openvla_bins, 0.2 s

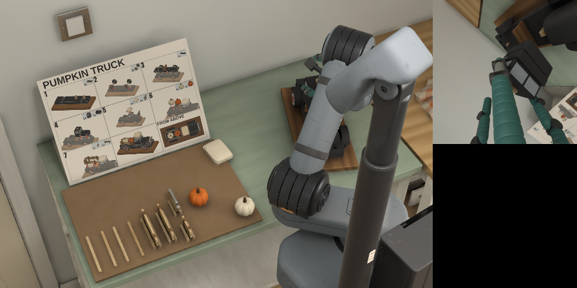R 275 -182 1932, -17 -21 96, 14 96 23, 84. Base. Camera 1519, -2 -68 -73

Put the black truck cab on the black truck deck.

137 134 139 128 138 138 141 128 128 128
